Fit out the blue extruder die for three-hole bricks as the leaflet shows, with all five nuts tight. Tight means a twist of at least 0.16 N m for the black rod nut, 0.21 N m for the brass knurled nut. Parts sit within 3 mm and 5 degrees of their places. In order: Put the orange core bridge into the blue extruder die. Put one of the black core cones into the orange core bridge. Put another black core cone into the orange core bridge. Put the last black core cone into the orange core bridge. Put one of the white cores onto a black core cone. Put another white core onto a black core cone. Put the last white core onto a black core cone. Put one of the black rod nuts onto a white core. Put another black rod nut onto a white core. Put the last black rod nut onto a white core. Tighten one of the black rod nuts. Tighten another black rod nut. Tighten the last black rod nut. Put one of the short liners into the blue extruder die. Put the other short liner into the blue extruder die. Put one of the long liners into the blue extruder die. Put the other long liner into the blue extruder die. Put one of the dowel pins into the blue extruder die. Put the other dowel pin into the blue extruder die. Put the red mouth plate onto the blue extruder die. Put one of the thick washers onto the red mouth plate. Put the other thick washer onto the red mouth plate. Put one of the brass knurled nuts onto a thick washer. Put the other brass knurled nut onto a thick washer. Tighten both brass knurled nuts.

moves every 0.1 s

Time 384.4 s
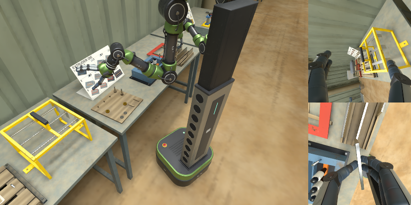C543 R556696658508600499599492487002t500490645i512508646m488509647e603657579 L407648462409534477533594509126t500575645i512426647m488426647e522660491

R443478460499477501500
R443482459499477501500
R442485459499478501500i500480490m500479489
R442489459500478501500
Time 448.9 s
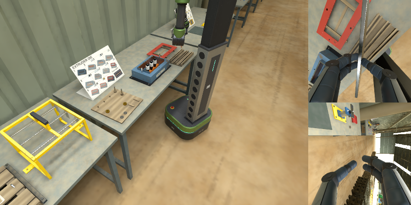C543 R702649797548534580518406529012t500485646i512514647m488514646e642660695 L568685697483598500598517502002t500510644i512491646m488492646e552660617

L443468507501470501500
L439473506501471501500
L438477503501471501500
L437481497501470501500
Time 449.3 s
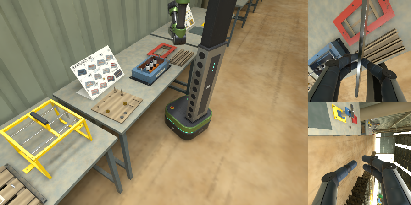C543 R702649797548534580518406529012t500485646i512514647m488514646e642660695 L551677699483599496593517531002t500510644i512491646m488492646e554660622

L437485490501470502500
L437489481501470502500
L438492475500471502500
L439495470500471501500
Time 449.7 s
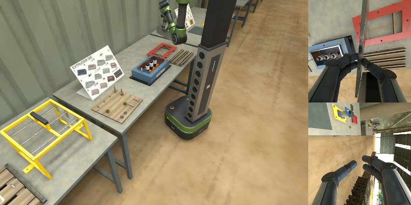C543 R702649797548534580518406529012t500485646i512514647m488514646e642660695 L527672695486598490574517565002t500510644i512491646m488492646e555660624

L440496467500471501500
L443497463501470502500
L447497459500470502500
L453497453500470502500
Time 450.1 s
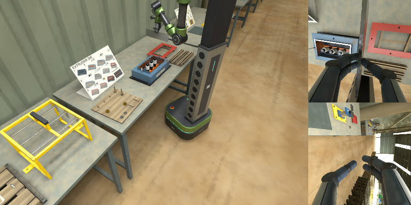C543 R702648797548534580518406529012t500485646i512514647m488514646e642660695 L508672684490599487548517586002t500510644i512491646m488492646e557660624

L458497448500471502500
L462497444500471501500
L464498442500471501500
L467499441500470501500t500478488i500519490
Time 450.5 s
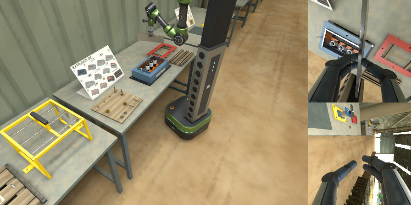C543 R702648797548534580518406529012t500485646i512514647m488514646e642660695 L494672667495599485516516597002t500510644i512491646m488492646e559660625

L473500440500470502500
L487503438500470501500
L504506438499471501500
L523509442499471501500
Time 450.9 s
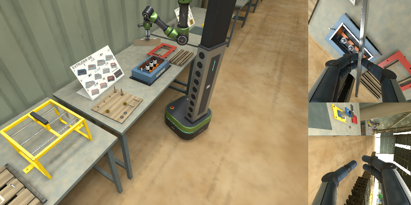C543 R702648797548534580517406529012t500485646i512514647m488514646e642660695 L487674646500599484481515597002t500510644i512491646m488492646e564660626

L536511447499471501500
L544513452499470501500
L546516456500470501500
L541527462500470501500
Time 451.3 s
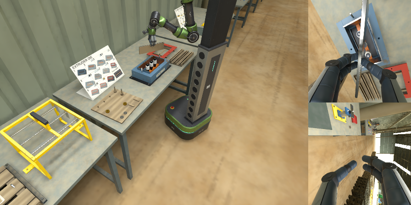C543 R702648796548534580518406529012t500485646i512514647m488514646e642660695 L499679629505599486449515585002t500510644i512491646m488492646e585655631

L532539470499471501500
L520548481499473500500
L511550490499475500500
L504544495499480500500
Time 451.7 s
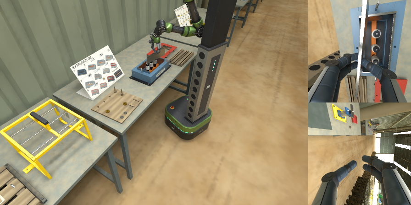C543 R702649797548534580518406529012t500485646i512514647m488514646e642660695 L507691622508599488426514566002t500510644i512491646m488492646e598648640

L502534498500486501500
L501520499500492501500
hold
hold
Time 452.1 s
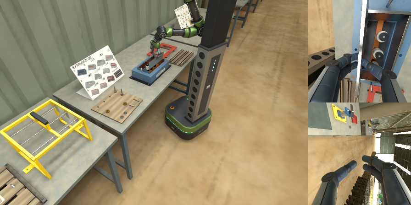C543 R702648797548534580518406529012t500485646i512514647m488514646e642660695 L508703621510599489416514553002t500510644i512491646m488492646e600647640

hold
hold
L500497499
hold
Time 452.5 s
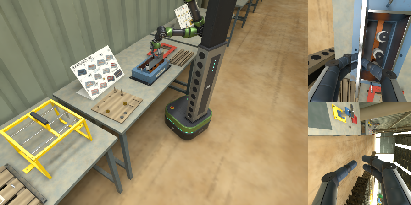C543 R702648797548534580518406529012t500485646i512514647m488514646e642660695 L508703621510599489416514553002t500510644i512491646m488492646e600647640

hold
L500497499499501499500
L500498499499501497500
L500499499498501496500
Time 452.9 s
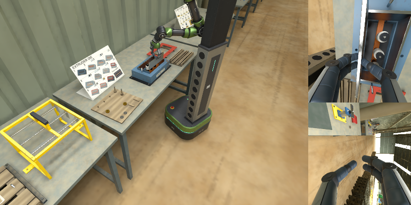C543 R702648797548534580518406529012t500485646i512514647m488514646e642660695 L508704621511599488417516553002t500510644i512491646m488492646e600647639

L500501500499501497500
L501503500
L501504500
L501504500
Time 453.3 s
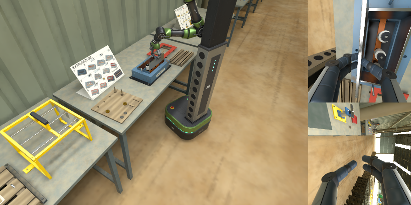C543 R702648797548534580518406529012t500485646i512514647m488514646e642660695 L508706621514598487418518554002t500510644i512491646m488492646e599648638

L501503501
L501503501
L501503501
L501504500501500499500
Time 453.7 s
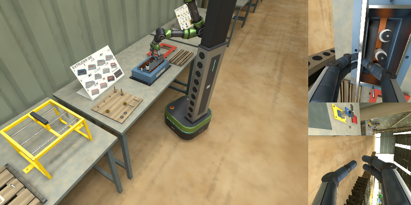C543 R702648797548534580518406529012t500485646i512514647m488514646e642660695 L508708622514598487418518554002t500510644i512491646m488492646e599648638

L500504499
L499503498
L499503498501500500500
L499503498501500500500t500478489i500520489
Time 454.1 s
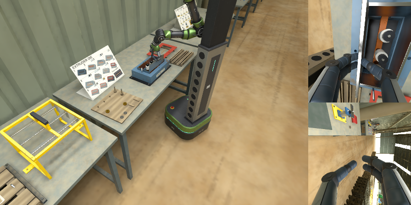C543 R702648797548534580518406529012t500485646i512514647m488514646e642660695 L508710621515598489418519554002t500510644i512491646m488492646e598648638

L500504498502500499500
L499504498
L500504499
L500504499
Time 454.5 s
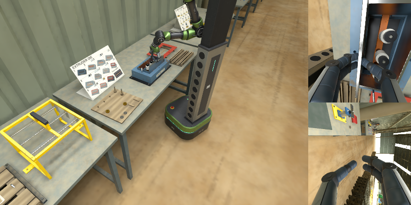C543 R702648797548534580518406529012t500485646i512514647m488514646e642660695 L508713621516598490418518555002t500511644i512492646m488492646e597649639

L501504498500500499500
L502503498499500499500
L502503498499500498500
L502503498
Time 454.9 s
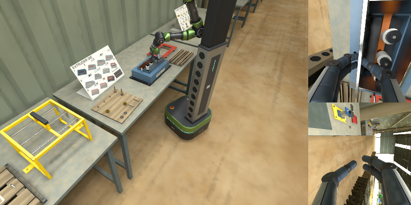C543 R702649797548534580518406529012t500485646i512514647m488514646e642660695 L509715621517598489419520554002t500511644i512492646m488492646e597649639

L502504498
L501504499
L501504499
L501504499
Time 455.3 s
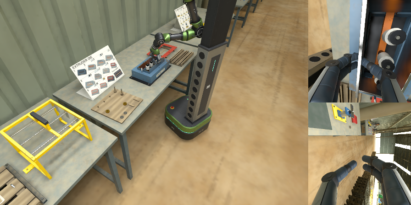C543 R702648797548534580518406529012t500485646i512514647m488514646e642660695 L509717621518598489419521554002t500511644i512492646m488492646e596649639

L501504499
L501504499
L501504499
L501504499500500501500
